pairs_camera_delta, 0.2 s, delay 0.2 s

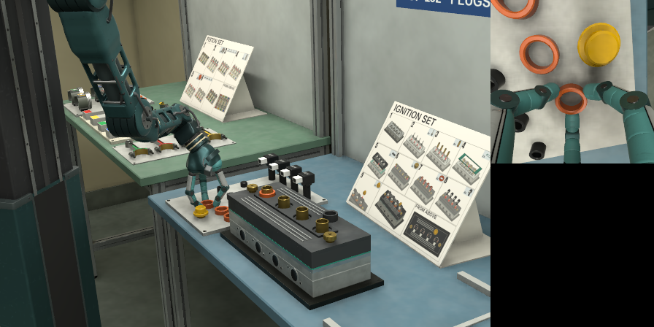R -105 104 1868, 5 94 32, -94 -6 32, 33, tips 0 -26 152, 20 12 152, -22 13 152. Base. Camera 715, -6 -94 -33

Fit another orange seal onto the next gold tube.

position x=+22 y=-41 z=-46 grip=-16 thumb thumb_x=+0 thumb_y=+15 thumb_z=-6 index index_x=-21 index_y=-12 index_z=-11 middle middle_x=+21 middle_y=-12 middle_z=-11 | base forward=+0 left=+0 turn_left=+0.0
